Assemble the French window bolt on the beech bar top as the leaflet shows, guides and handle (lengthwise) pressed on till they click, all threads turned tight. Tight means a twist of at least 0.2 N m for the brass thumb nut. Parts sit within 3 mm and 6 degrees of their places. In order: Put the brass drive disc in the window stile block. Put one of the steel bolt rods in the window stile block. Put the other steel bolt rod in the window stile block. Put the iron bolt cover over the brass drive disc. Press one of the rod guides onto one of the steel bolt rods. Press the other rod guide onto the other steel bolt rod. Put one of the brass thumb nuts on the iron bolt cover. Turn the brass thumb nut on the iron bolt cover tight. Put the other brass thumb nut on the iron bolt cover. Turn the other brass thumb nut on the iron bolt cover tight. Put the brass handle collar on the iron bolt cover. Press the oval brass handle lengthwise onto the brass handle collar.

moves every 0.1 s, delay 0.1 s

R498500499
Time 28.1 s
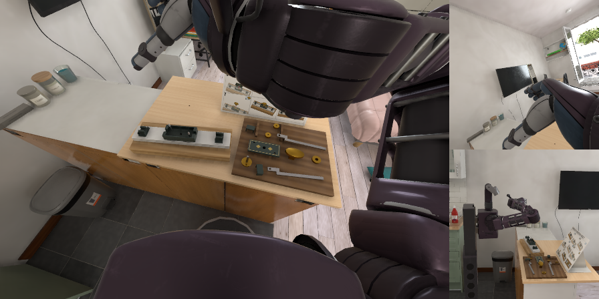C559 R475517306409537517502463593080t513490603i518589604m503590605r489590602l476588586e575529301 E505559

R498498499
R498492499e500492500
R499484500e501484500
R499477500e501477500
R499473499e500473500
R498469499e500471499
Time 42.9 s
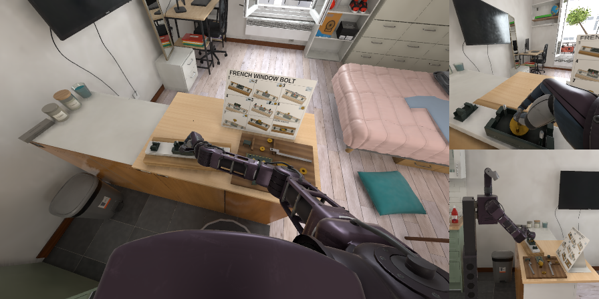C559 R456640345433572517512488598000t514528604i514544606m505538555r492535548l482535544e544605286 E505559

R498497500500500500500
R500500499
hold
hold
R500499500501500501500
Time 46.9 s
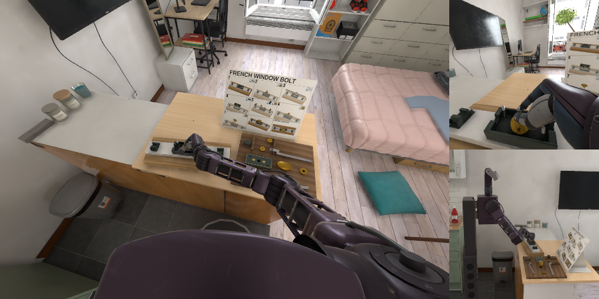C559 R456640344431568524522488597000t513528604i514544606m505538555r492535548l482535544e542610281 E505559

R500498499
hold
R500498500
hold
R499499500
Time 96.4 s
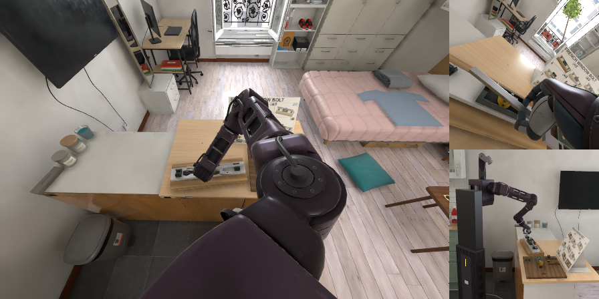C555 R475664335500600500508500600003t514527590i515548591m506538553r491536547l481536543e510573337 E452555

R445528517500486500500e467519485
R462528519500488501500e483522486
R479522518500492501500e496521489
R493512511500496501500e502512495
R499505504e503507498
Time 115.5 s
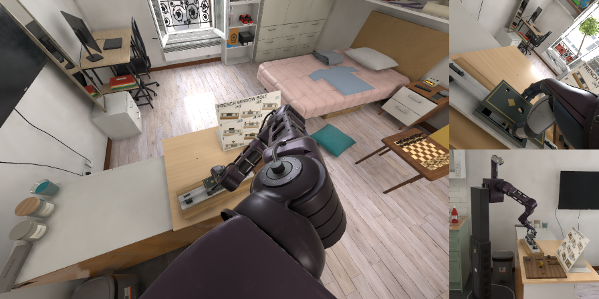C555 R490666323500600500456500590052t512508605i520572605m506573605r492536547l482535543e545580332 E452555

R499505499501501500500
R499505499
R499504499
R500504499
R500505499
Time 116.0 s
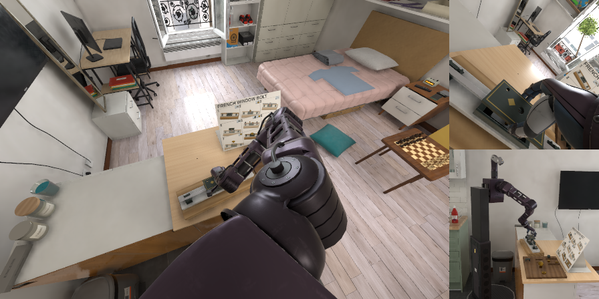C555 R490669323500600501457500590052t513508605i519572605m506572605r492536547l482535543e544582331 E452555

R500505499
R500505499t501534492
R500505499
R499505499
R499504499
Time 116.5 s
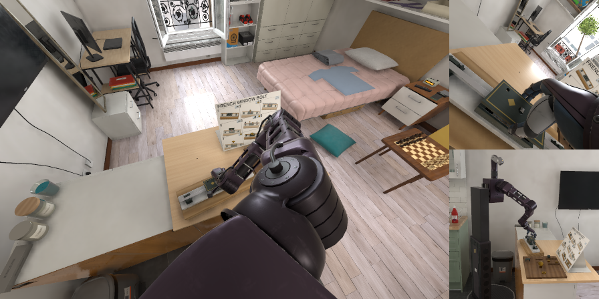C555 R490672324500600500457500590052t512508605i519572605m506572605r492536547l482535543e543584330 E452555

R499504499
R500505499
R500505499
R500505499
R499504499
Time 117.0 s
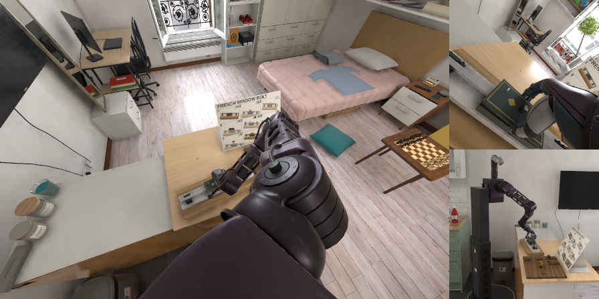C555 R490675323500600500457500590052t512508605i519572605m506572605r492536547l482535543e542586330 E452555

R499503499
R499501499
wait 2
R500500499t501520498i500490500m500490499
Rt500502500i500499500m500499500
Rt500498500i500502500m500502500
Rt500497500i500504500m500504500
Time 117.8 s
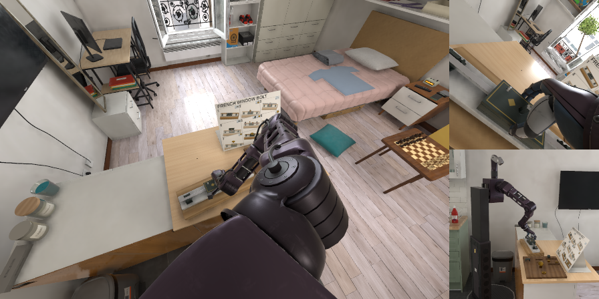C555 R490676324500600500457500590055t512506605i520573606m506573605r492536547l482535543e542587329 E452555

Rt500489499i500509500m500509500r500500501l500500501
Ri500510500m500509500l500499503
Rt501495500i500503500m500503500r500498505
Ri500497500m500498500r500499503l501499504
R501496500500501500500t500502501
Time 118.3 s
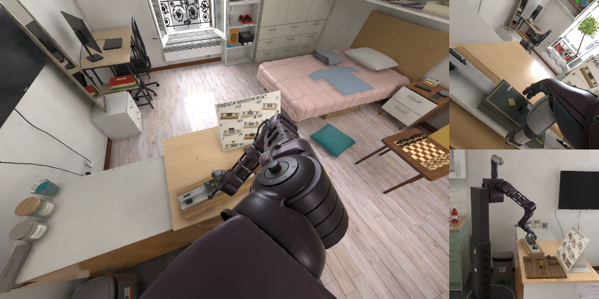C555 R490677324500600500457500590073t512496604i520582606m506582605r492534551l481534546e542587329 E452555

R504488503499504501500t500502500r500500502l500500502e505490504
R508481507499508502500
R513477512499513502500l500500501
R514481511499513502500r500500502l500500501
R509489507
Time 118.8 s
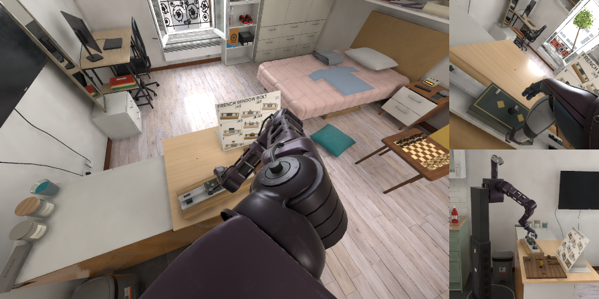C555 R494669327498600499468500595068t513499604i520579606m506580605r492534553l482533549e547580331 E452555

Rr500500502
R499499499l501499501
hold
hold
Rt500499500i499502500m499496499
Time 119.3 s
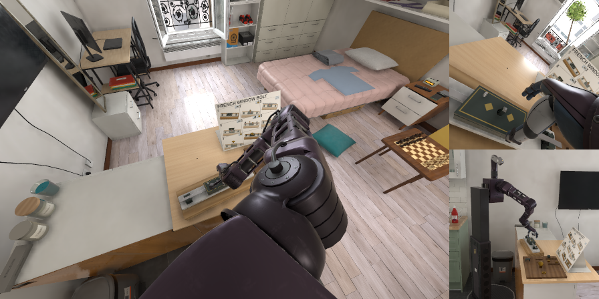C555 R496668328497600499472500596068t513499604i520580606m506580605r492534555l482532550e548580331 E452555

Rt500497500i497505499m499481494
Rt500493500i495507499m499463477
Rt500492499i494507498m500464464
Ri496504499m501479469
hold
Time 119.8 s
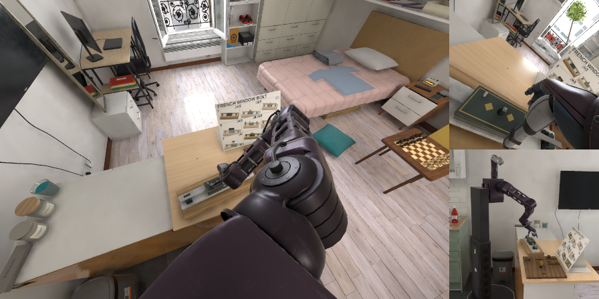C555 R496668328497600499472500596060t513490604i513589604m505538571r492534555l482532550e548580331 E452555

Rm500498494
Rm500500495
R499499500500501500500t500504501i500496501
R501498501500504501500t500512501i500489501
R504496504500510502500t500513501i500488501
